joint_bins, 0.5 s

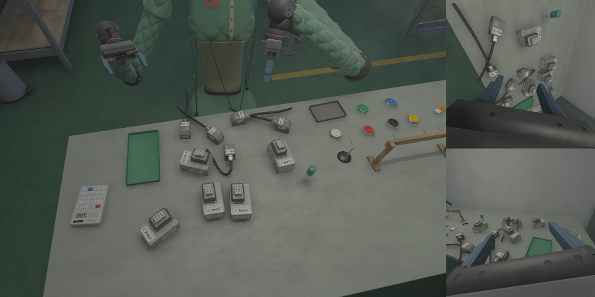R joints 13 29 17 141 -120 67 -12, 634 -320 268, 85 51 -10, 52 -84 17, 110. L joints 62 41 -39 132 62 -111 143, 660 162 257, 51 -13 -85, 83 -20 53, 68. Torso joints 561. Camera 1344 15 875, -53 -1 -85, 0 100 -1

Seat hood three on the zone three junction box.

128 128 128 128 128 128 128 255 193 106 28 95 134 139 123 158 129
